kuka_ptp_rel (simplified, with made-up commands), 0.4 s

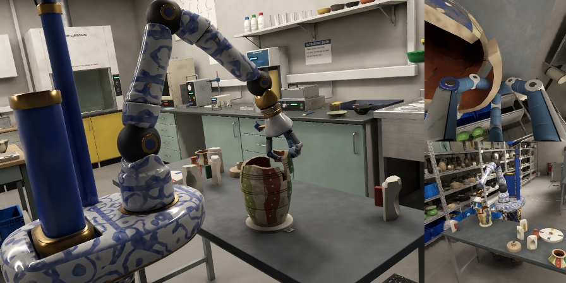R joints -8 17 -22 121 2 26 16, 496 -111 201, 27 -15 -95, 83 -47 31, 6, tips 0 -17 133, 5 6 130, -6 5 131. Torso joints 575. Base. Camera -279 -873 499, 53 82 -20, 82 -56 -13

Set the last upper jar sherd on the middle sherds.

PTP_REL {A1 0.06, A2 0.23, A3 0.07, A4 0.06, A5 0.31, A6 -0.20, A7 0.09}
GRIP(0.0)
